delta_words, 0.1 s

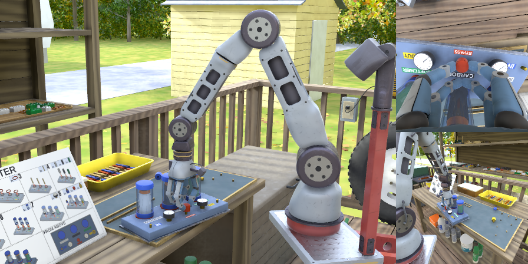R -43 595 1440, -1 100 -1, -61 -1 -79, 18, tips 18 -16 146, 18 18 146, -18 6 142, -18 -6 142. Base. Camera 670, 0 24 97, 100 -1 0

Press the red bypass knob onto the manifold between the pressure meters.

R down 5 close 14t500515494i500479492m500492496r500508496 B500500500
